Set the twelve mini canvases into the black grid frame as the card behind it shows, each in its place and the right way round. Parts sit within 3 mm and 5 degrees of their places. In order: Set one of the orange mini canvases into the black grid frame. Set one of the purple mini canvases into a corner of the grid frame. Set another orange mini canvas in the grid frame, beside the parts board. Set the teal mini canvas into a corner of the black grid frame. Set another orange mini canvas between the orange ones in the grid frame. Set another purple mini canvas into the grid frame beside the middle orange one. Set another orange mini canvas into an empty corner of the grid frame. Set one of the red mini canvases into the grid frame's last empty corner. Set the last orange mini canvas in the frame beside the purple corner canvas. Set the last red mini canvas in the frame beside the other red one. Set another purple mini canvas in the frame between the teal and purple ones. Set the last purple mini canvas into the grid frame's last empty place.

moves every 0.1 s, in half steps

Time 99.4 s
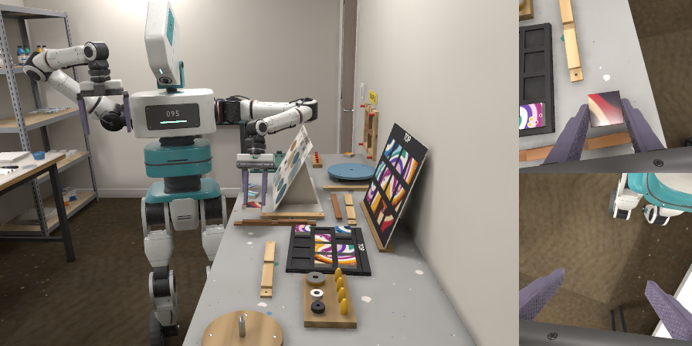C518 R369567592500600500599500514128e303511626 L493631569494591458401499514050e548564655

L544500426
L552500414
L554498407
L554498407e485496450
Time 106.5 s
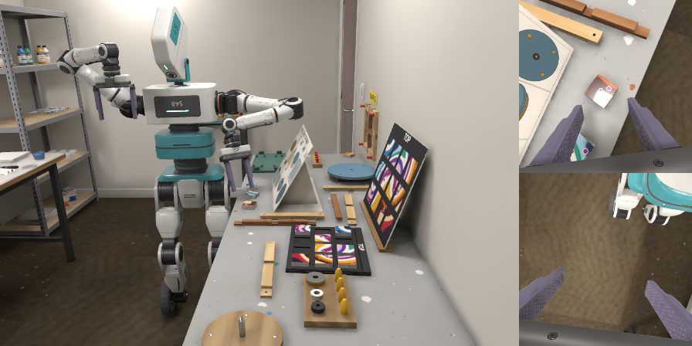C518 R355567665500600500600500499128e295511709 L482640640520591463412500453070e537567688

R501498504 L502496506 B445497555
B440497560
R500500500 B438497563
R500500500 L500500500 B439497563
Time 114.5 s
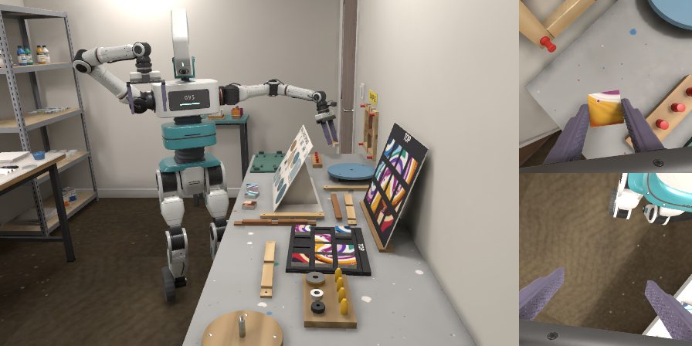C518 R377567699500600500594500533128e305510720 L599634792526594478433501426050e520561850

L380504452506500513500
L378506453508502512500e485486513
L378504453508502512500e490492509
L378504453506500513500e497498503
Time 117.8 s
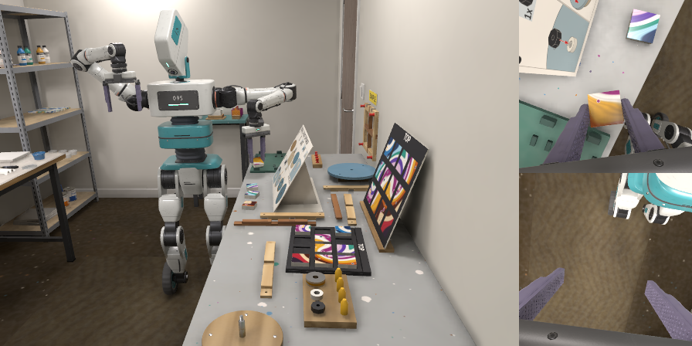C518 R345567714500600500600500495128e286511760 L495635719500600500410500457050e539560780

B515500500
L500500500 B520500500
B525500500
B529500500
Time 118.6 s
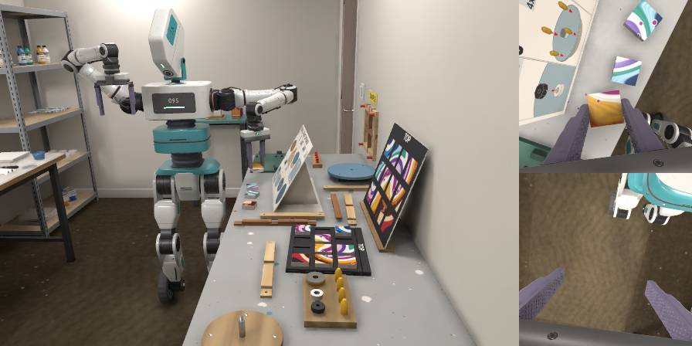C518 R344567692500600500600500495128e285511735 L494635697500600500410500456050e537560756

B549500501
B552500501
B556500501
B559500501
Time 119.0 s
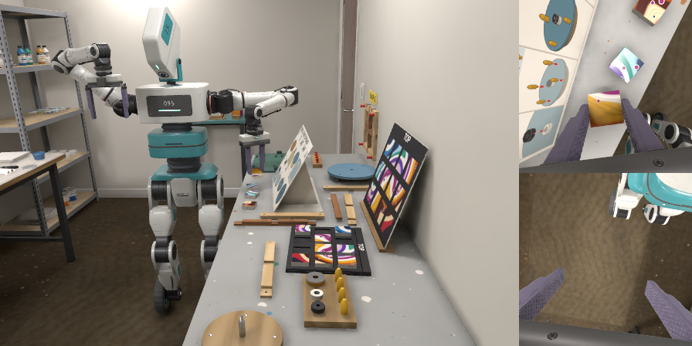C518 R343567667500600500600500496128e284511712 L493635672500600500410500456050e536560734

B562500501
B564500501
B567500501
B569500501
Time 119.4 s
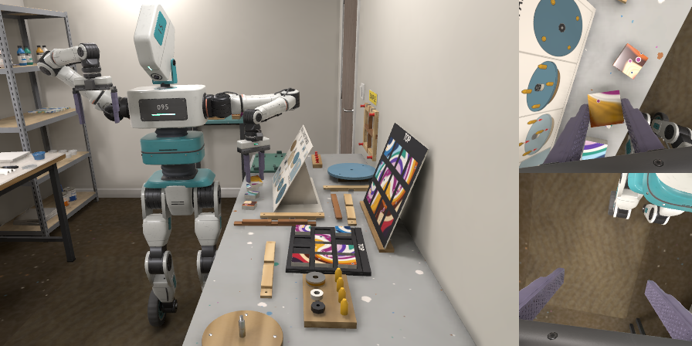C518 R342567642500600500600500496128e283511684 L493635648500600500410500456050e535560706

B570500500
B572500501
B573500501
B574500501
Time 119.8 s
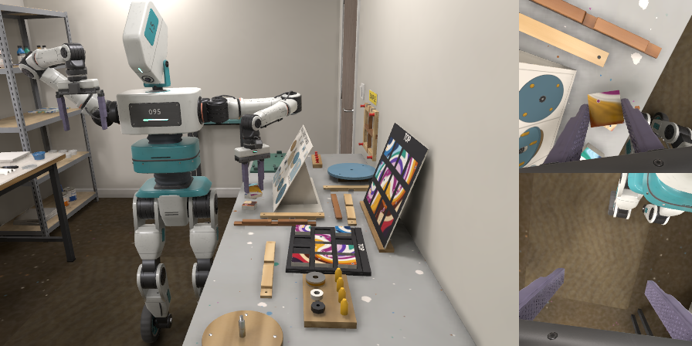C518 R341567607500600500600500496128e282511652 L491635613500600500410500456050e534560675

B574500501
B575500501
B575500501
B575500501
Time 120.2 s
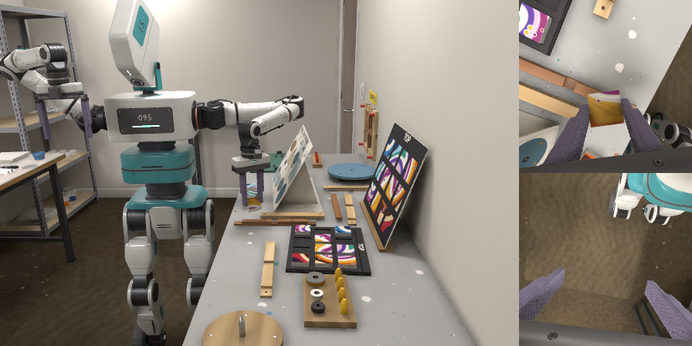C518 R340567578500600500600500496128e281511619 L491635585500600500410500456050e533560643

B574500501
B573500501
B571500501
B570500501
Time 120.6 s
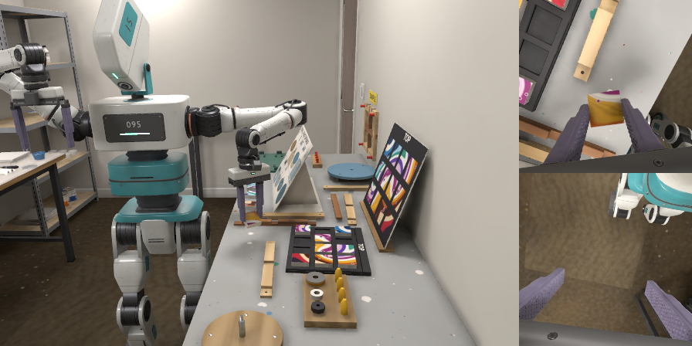C518 R339567542500600500600500497128e280511587 L490635549500600500411500455050e532560611

B568500501
B566500501
B564500501
B561500501
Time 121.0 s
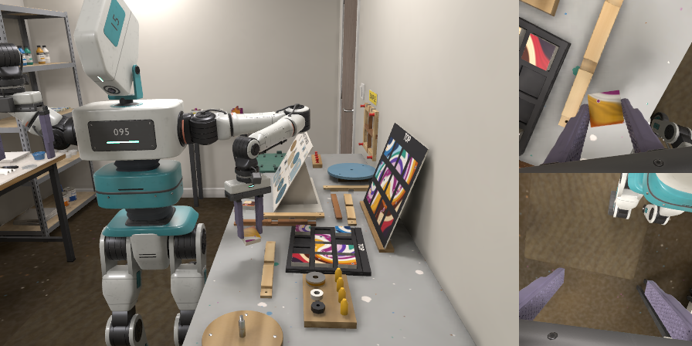C518 R339567516500600500600500497128e279511557 L489635524500600500411500455050e531560582

B558500501
B555500500
B552500500
B548501501
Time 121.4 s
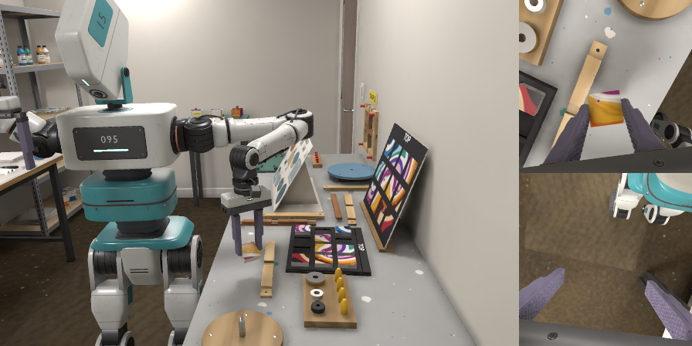C518 R338567488500600500600500497128e279511533 L488635496500600500411500455050e530560558

B545501501
B541500500
B537499500
B532500501
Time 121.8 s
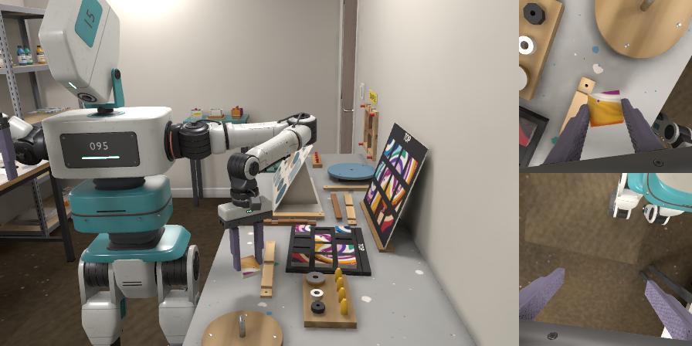C518 R338567469500600500600500497128e278511514 L488635478500600500411500455050e530560540

B528500501
B523500500
B519500500
B514500500
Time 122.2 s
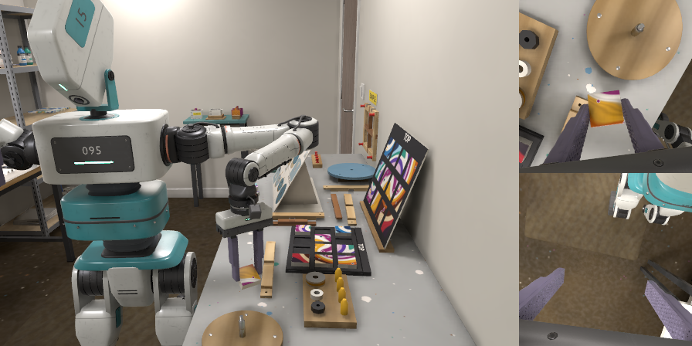C518 R338567459500600500600500497128e278511503 L488635467500600500411500455050e530560529

B509500500
B504500500
B501500503
B500500509
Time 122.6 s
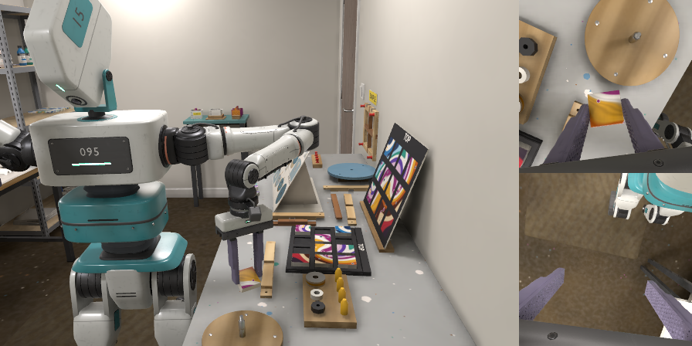C518 R338567456500600500600500498128e278511501 L488635465500600500411500454050e530560527

B500500517
B500500525
R501500499 B500500534
L501500501 B501500542
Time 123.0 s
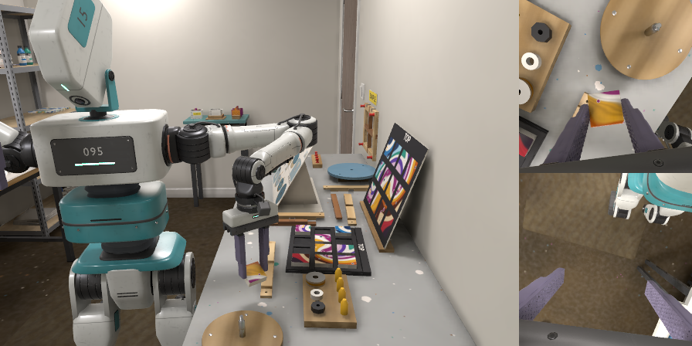C518 R344567453500600500600500505128e281511492 L493635472500600500415500448050e530560538

B501500549
B500500556
B500500562
L500500503 B500500567
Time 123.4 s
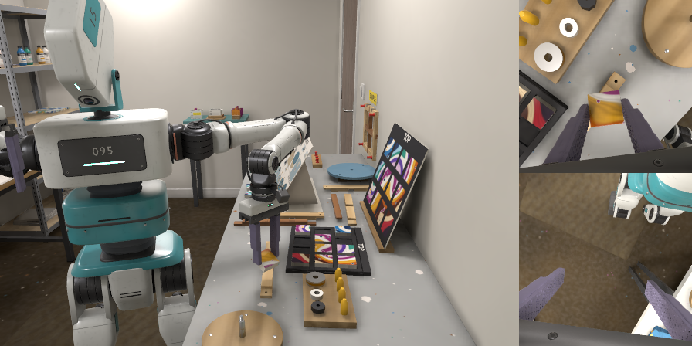C518 R358567445500600500598500522128e289510474 L501635490500600500424500434050e527560560

R501500499 B500500571
B500500575
B500500579
B500500581
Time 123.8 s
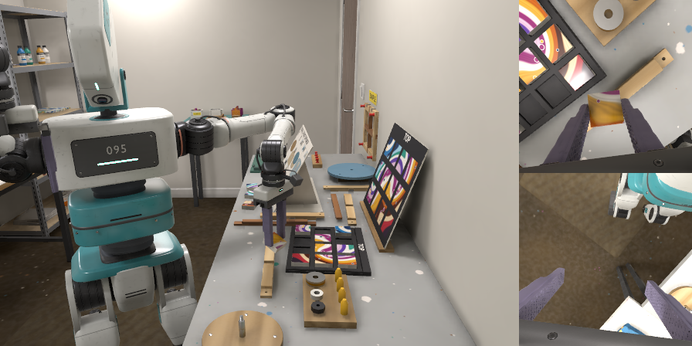C518 R378567440500600500590500543128e305510452 L508635516500600500441500419050e517560590

B500500582
B500500582
B500500581
B500500580
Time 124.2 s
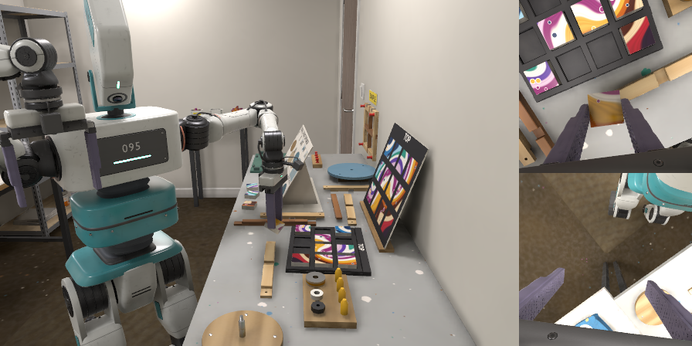C518 R399567439500600500579500562128e328510433 L509635541500600500460500408050e498560619

B500500577
B500500574
B500500570
B500500565
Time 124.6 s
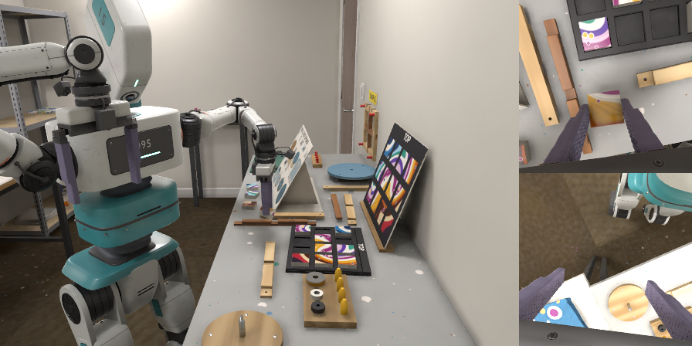C518 R422567443500600500560500580128e352510421 L502635571500600500485500401050e476560641

B500500559
B500500553
B500500546
R499500499 B500500538
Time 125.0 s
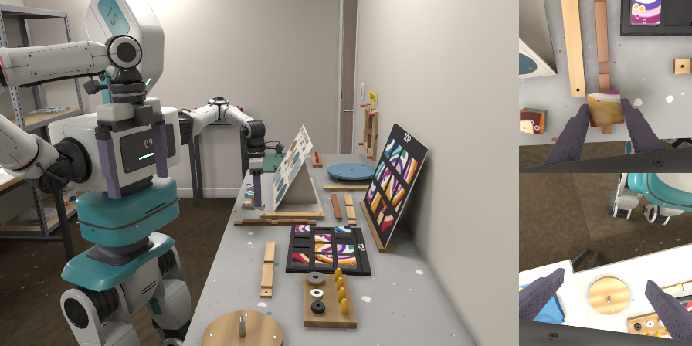C518 R437567449500600500546500589128e370510416 L495635588500600500502500400050e457560653

L501500499 B500500530
B500500522
B500500514
R497500500 L501500499
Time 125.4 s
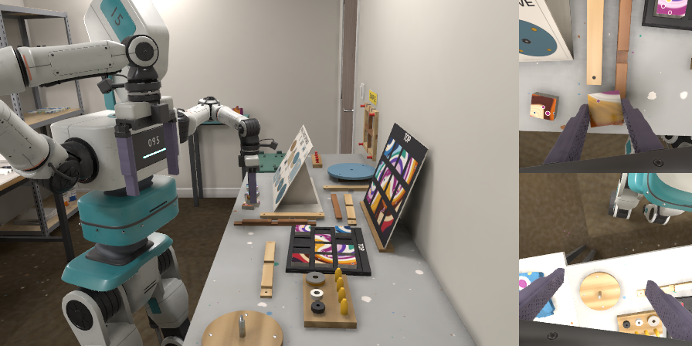C518 R442567453500600500540500592128e379510414 L491635595500600500509500400050e448560657

hold
hold
hold
hold
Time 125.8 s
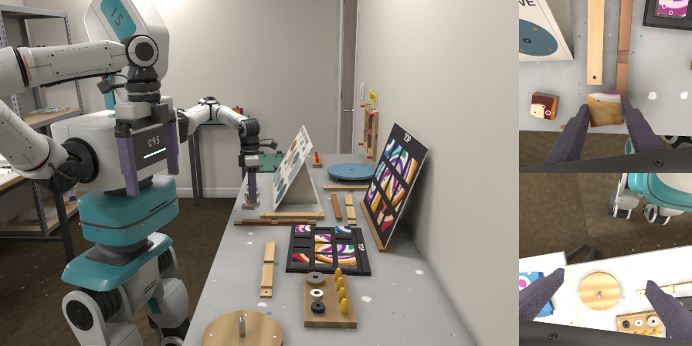C518 R442567453500600500540500592128e378511414 L491635595500600500509500400050e449560657

L508500491500490497500
L517500480502478493500
L532500464503464489500
L547500447504454486500
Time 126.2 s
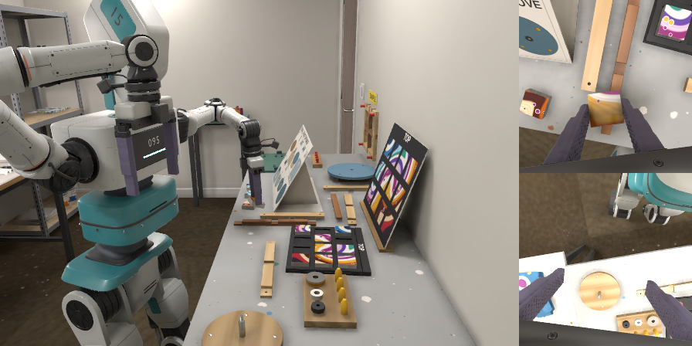C518 R442567453500600500540500592128e378511414 L496635589506600503529501404050e455561655

L559500431505450485500
L568500420507450483500
L572498415508450485500
L572498412509450486500e614526393
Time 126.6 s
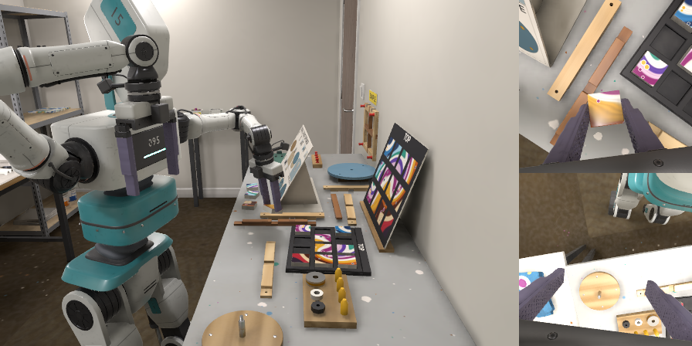C518 R442567453500600500540500592128e378511414 L510635572514598512562501422050e480568640

L570500413511450485500e600518384
L569506415512450487500e585514376
L569514418512450489500
L563524423513450491500
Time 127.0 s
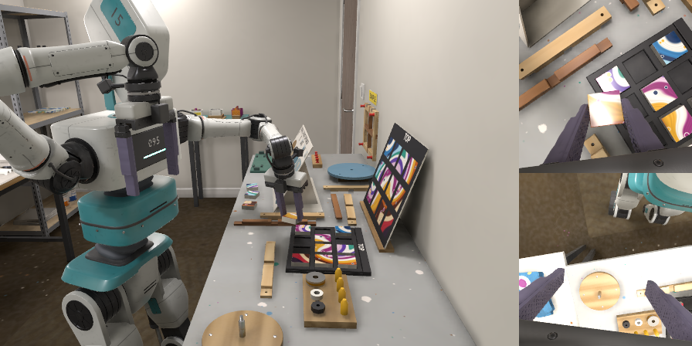C518 R442567453500600500540500592128e378511414 L525637554514595528587501451050e499572612

L546540440515452490500
L529550461515454492500
L514544482512462495500
L503530497507472496500
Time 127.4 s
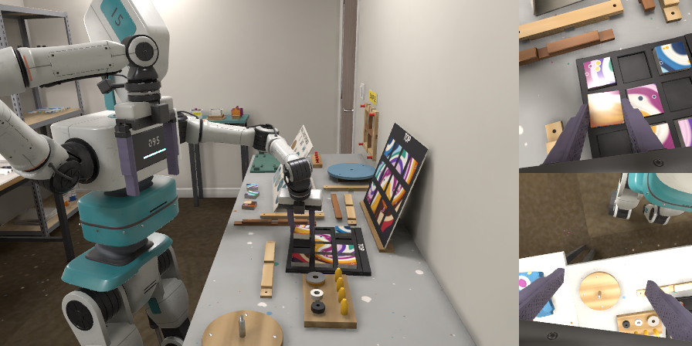C518 R442567453500600500540500592128e378511414 L531646546508591541598500481050e504577591

L499516501503486497500
hold
L500500500500500500500
hold
hold
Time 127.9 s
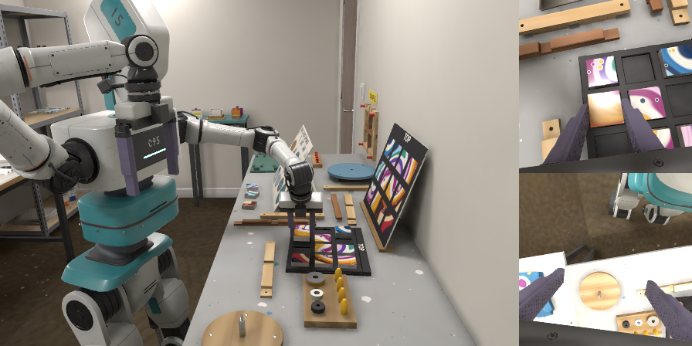C518 R442567453500600500540500592128e378511414 L531647546507590542599500485050e504578590

L501504499
L503510500499498501500
L503516500
L501516499500500500510
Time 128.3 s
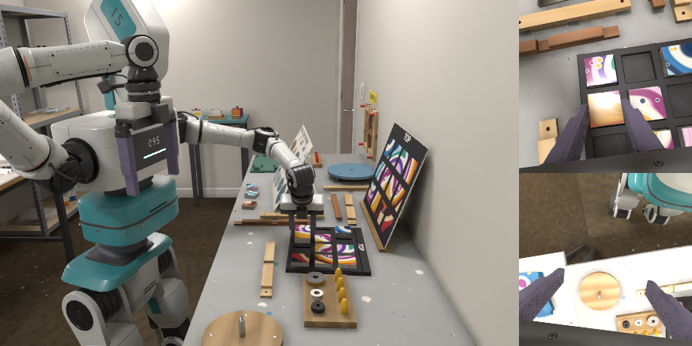C518 R442567453500600500540500592128e378511414 L531650546506591542599500486050e504579589

L499512499500500500505
L499508501500500500500
hold
hold
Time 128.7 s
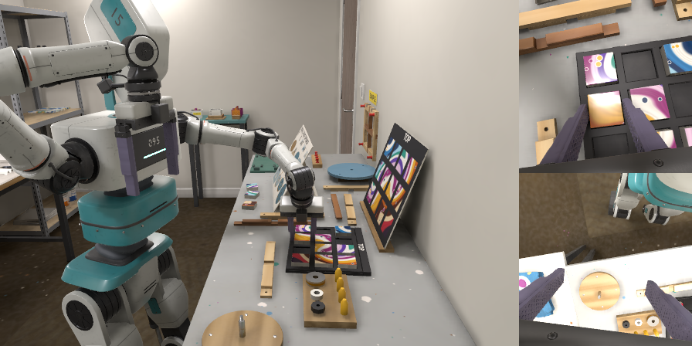C518 R442567453500600500540500592128e378511414 L531651546506591542599500485055e503580589

hold
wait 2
L500490500
L499476501
L494458511e503474516
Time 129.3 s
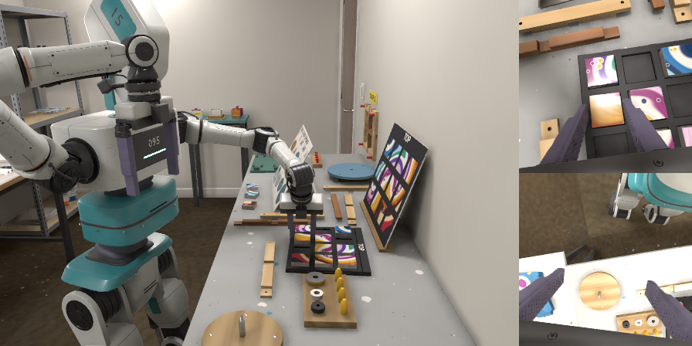C518 R442567453500600500540500592128e378511414 L531647547506591542599500485055e504579590

L487450528499500499515e504452534
L471460555494502500500e494444575
L457476581490502504500e480460604
L449490593488502505500
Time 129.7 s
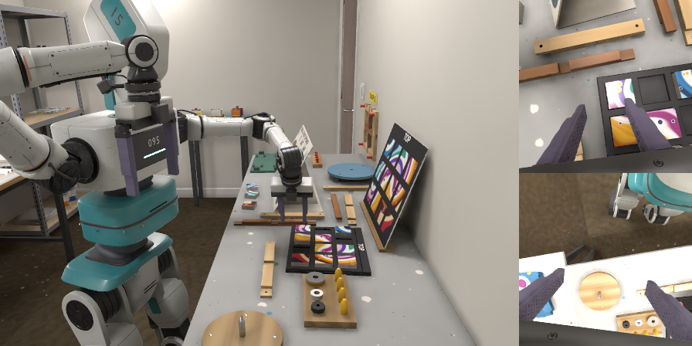C518 R442567453500600500540500592128e378511414 L524640560506593537599500484069e502569605

L449496593487504503500
L449498593487504503500
L449500593487504503500
L449502593488502505500
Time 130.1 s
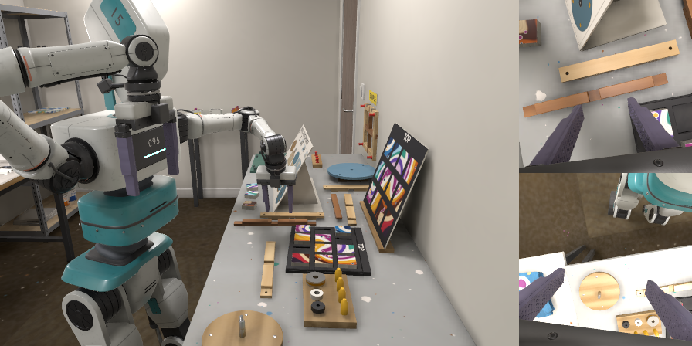C518 R442567453500600500540500592128e378511414 L513640581506596527598500481070e488567631

L451502592490502504500
L451500592489504502500
L449500593487504503500
L449500593488502505500
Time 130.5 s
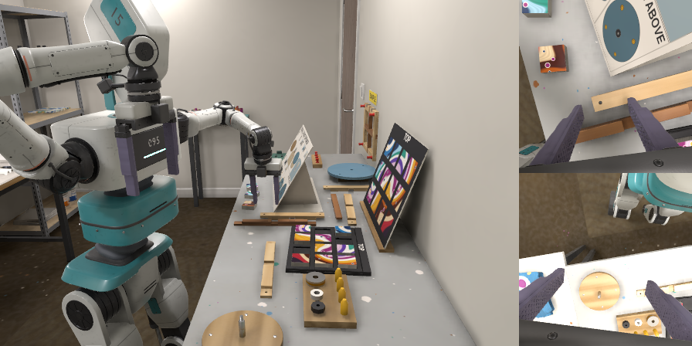C518 R442567453500600500540500592128e378511414 L502640601504598518598500478070e464564651

L449502593490502504500
L449502593489504502500
L451504592487504503500
L457508581488504505500
